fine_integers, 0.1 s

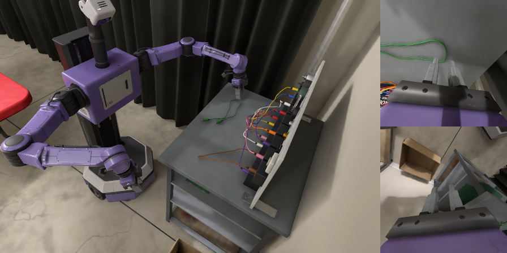R 543 -296 832, 20 21 -96, -72 70 0, 27. L 610 489 846, 29 0 -96, 1 100 0, 27. Base. Camera 923 -604 1674, -35 60 -72, 82 57 8
54299,-29566,83172,-11145,26374,1680,2747,60980,48929,84614,149,28431,-42,2657,0,0,0

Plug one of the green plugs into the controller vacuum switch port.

54284,-29597,83158,-11139,26353,1675,2747,61077,44496,88700,6401,27939,-1430,2657,8,-2,-1
